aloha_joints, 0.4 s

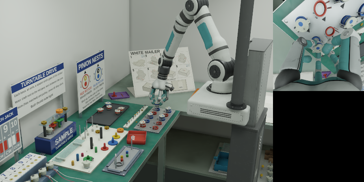R joints 24 28 127 27 26 -58, 465 -121 59, 11 17 -98, 98 16 14, 28, tips 0 -21 147, 26 -8 109, 13 18 146, -14 18 147, -26 -8 109. Torso joints 671. Camera -348 1736 885, 43 -83 -35, -89 -46 0
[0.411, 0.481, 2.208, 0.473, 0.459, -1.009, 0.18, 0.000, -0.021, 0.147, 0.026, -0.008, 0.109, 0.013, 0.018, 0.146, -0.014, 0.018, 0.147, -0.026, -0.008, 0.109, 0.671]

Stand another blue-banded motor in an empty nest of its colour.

[0.417, 0.544, 2.200, 0.548, 0.412, -1.106, 0.09, 0.000, -0.014, 0.143, 0.026, -0.008, 0.109, 0.009, 0.013, 0.143, -0.010, 0.013, 0.144, -0.026, -0.008, 0.109, 0.671]
